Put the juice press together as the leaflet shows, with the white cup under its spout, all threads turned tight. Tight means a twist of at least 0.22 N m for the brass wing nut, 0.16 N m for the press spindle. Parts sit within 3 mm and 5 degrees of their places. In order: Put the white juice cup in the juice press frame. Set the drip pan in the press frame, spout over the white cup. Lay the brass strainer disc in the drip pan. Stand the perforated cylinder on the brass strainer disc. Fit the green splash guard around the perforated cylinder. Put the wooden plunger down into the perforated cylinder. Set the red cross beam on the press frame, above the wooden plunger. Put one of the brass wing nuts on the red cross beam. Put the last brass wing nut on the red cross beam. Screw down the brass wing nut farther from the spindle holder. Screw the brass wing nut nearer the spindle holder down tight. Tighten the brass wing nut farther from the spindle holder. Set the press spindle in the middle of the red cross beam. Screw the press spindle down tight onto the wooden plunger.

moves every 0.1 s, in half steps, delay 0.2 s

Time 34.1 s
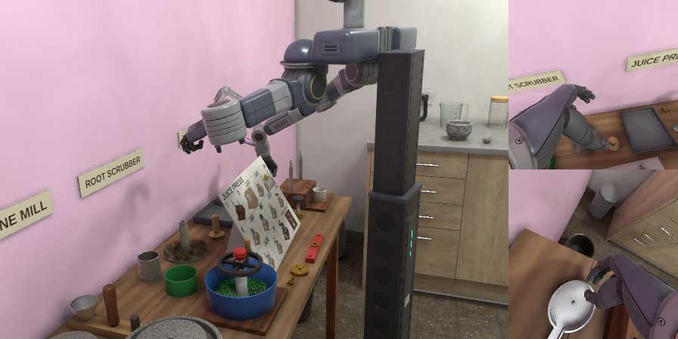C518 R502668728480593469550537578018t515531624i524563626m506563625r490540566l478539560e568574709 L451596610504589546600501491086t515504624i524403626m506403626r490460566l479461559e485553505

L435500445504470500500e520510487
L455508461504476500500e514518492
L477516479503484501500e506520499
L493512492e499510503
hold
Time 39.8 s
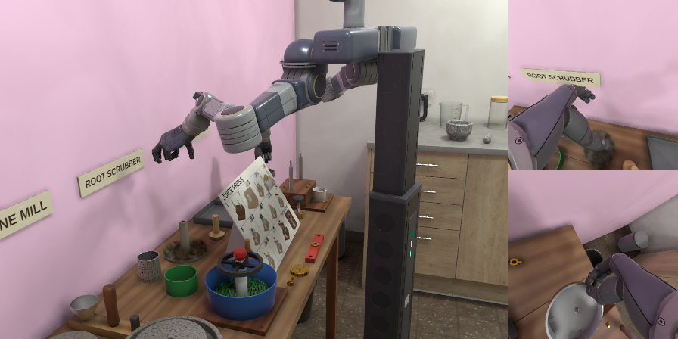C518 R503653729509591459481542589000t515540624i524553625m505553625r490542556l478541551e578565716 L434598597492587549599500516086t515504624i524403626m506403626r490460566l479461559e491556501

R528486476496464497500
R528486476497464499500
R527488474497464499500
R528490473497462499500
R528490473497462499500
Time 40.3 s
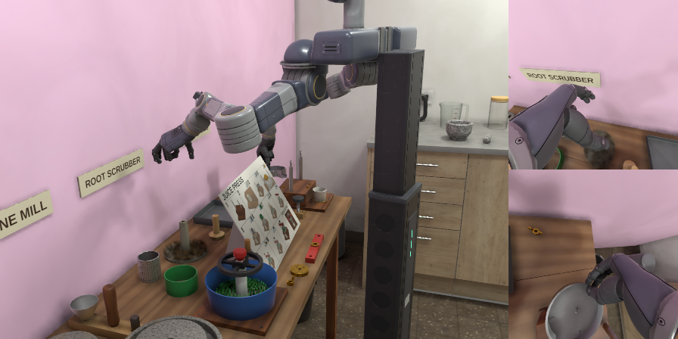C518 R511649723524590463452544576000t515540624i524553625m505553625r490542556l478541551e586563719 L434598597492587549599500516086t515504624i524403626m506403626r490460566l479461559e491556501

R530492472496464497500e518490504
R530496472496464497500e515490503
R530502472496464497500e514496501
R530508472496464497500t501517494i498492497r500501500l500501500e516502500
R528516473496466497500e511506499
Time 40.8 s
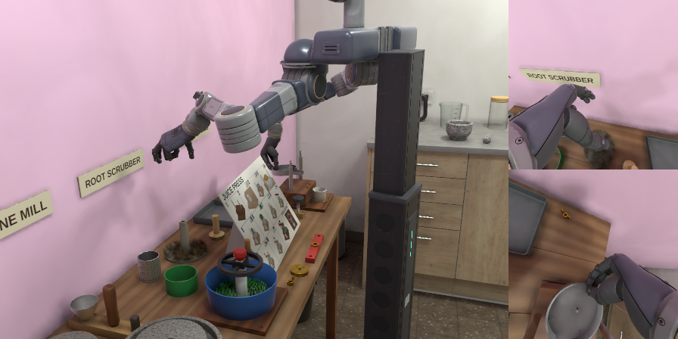C518 R519648716537589472430546554000t515540624i524553625m505553625r490542556l478541551e593561719 L434598597492587549599500516086t515504624i524403626m506403626r490460566l479461559e491556501

R528524476497470499500
R522526481499478498500
R516522487499484498500
R508512493
R503502498
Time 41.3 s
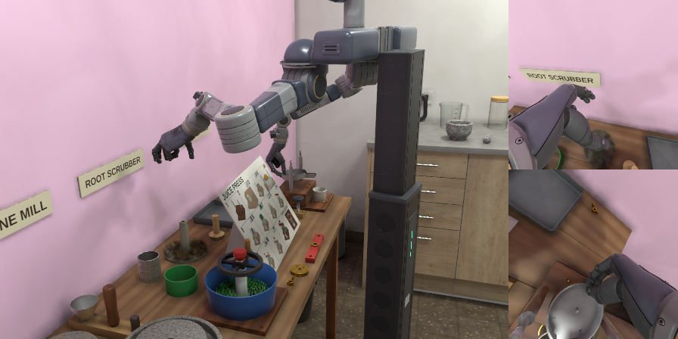C518 R525654711545588482419548533000t515540624i524553625m505553625r490543556l478542551e595563719 L434598597492587549599500516086t515504624i524403626m506403626r490460566l479461559e490556501

hold
hold
R502500499502500503500
R503502498505500509500
R504504500506500510500
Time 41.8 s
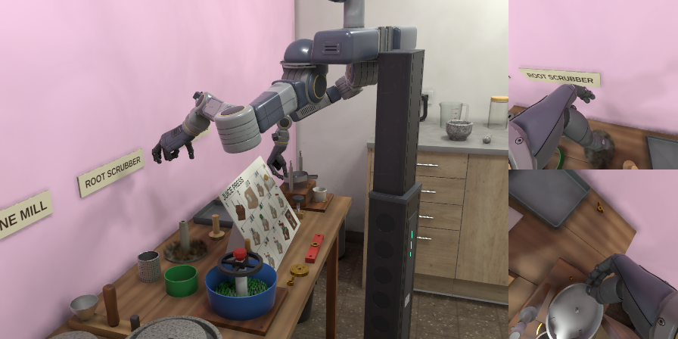C518 R526655710545588482418548531000t515540624i524553625m505553625r490543556l478542551e596564719 L434598597492587549599500516086t515504624i524403626m506403626r490460566l479461559e490556501

R504504500506500510500
R503506498503500510500
R503506496501500506500
R502506499
R500508500
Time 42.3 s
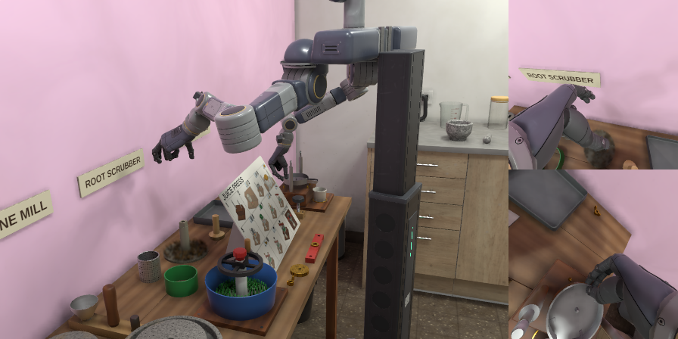C518 R526657710536592486414538533000t515540624i524553625m505553625r490543556l478542551e601566717 L435598597492587549599500516086t515504624i524403626m506403626r490460566l479461559e490556501

R500508500
R502508499e494500501
R503508498e494500501
R502506499e493502499
R500504500t501518493i497491496m500491495
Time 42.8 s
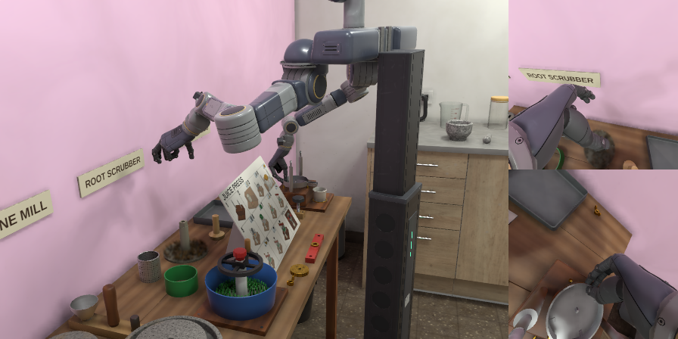C518 R526660711536593487413538533000t515540624i524553625m505553625r490543556l478542551e601567717 L434598597492587549599500516086t515504624i524403626m506403626r490460566l479461559e490557501

hold
hold
hold
R502500499501500502500t500509497i500496499m500496498
Rt501500500i501500500m499500500
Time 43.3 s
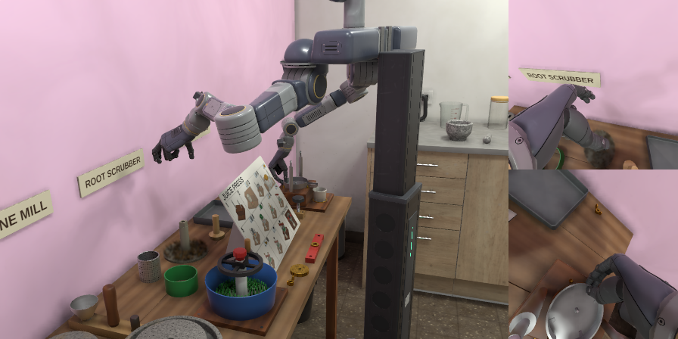C518 R526661711536592487413538533000t515540624i522553625m506553625r490543556l478542551e600567717 L434598597492587549599500516086t515504624i524403626m506403626r490460566l479461559e490556501

Rt500499500i500502500m500502500
Rt500498500i500503500m500503500
Rt500497500i500504500m500504500
Rt500494499i500507500m500507500r500499502l500499501
Ri500509500r500498504l501498505
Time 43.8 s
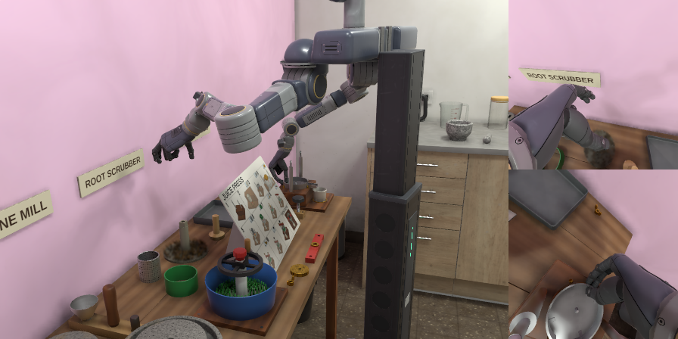C518 R526661711535593487413537533003t515537625i523555625m506555625r490543556l478542551e601567717 L434598597492587549599500516086t515504624i524403626m506403626r490460566l479461559e490556501

Rt500496500i501510501m501505501r500499503l500499503
R502500499i501509501m501504501r500499506l501498505
Ri501508502m501504501r500499505l501499504
R502492499m500504501
R502478499i502507502m500504501r500500502l500500502
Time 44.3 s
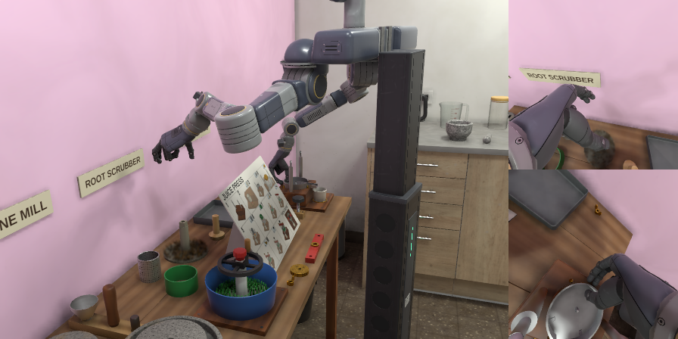C518 R526661711535593487413537533015t515531624i523561624m506561625r490541562l478540556e601567717 L435598597492587549599500516086t515504624i524403626m506403626r490460566l479461559e490556501

R502470499m500501500r500500502
R502468499i500497500m500499500l500500501
R502476499i499495500m500498500
Ri499495500
hold
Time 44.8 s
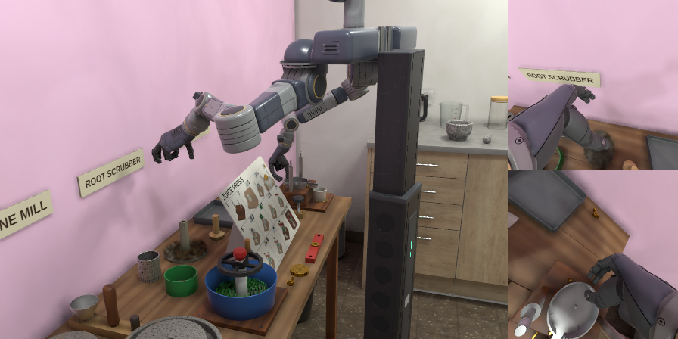C518 R526655711535593487413537533019t515531624i524566626m506564625r490540566l478539559e602564718 L434598597492587549599500516086t515504624i524403626m506403626r490460566l479461559e490556501

hold
hold
Rt500496501i500506501m500496497
Rt500483503i498520503m499485485
Rt500468501i496533501m499480467
Rt500463498i493535497m499488459
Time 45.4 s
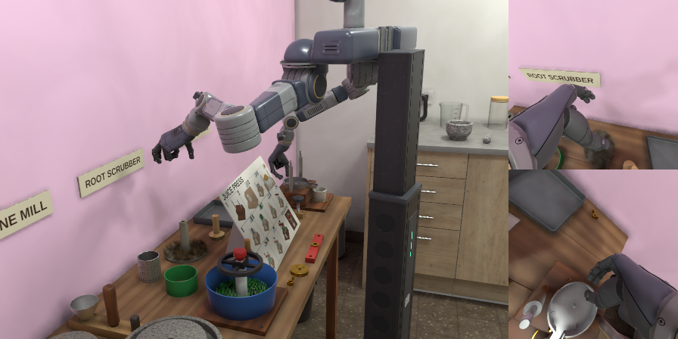C518 R526654711535593487413537533019t515529625i524566626m506560624r490540566l479539559e602564718 L434598597492587549599500516086t515504624i524403626m506403626r490460566l479461559e490556501

Rt500472496i494524495m501496466
Ri495511496
Rm501500492
hold
Ri500501500
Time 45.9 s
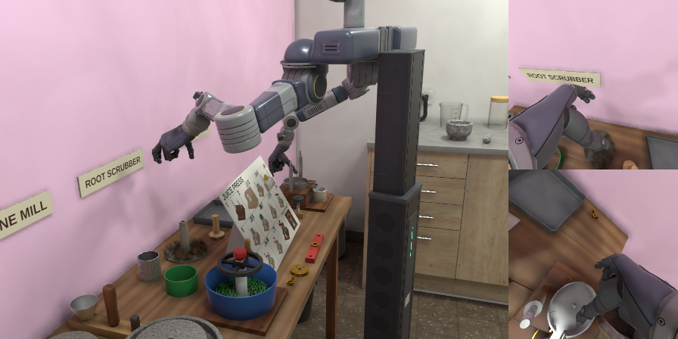C518 R526654711535593487413537533071t515489623i516605624m506544576r490540566l479539559e602564718 L434598597492587549599500516086t515504624i524403626m506403626r490460566l479461559e490556501

hold
hold
hold
R491480491499504503500t501508501i500496501
R477462483495510507500t501514502i500488502e496488505
